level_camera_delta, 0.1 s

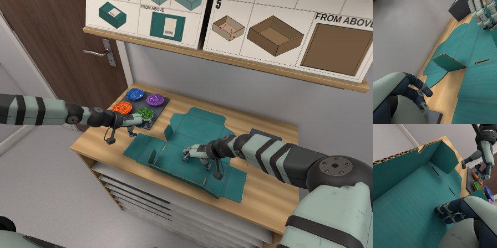R 53 632 354, -1 100 3, -89 -2 45, 81, tips 13 -8 102, 18 89 104, 3 90 105, -11 90 102. L -169 608 489, 26 96 11, -83 27 -48, 33, tips 13 -8 92, 12 -71 93, 5 -37 62, -9 -34 56. Base. Camera 645, 2 75 66, 100 -2 0

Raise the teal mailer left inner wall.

R501515496497500498500t499502500m500498501 L477514493506501515499t500500500i501500500m500501500r500500500 B500500500
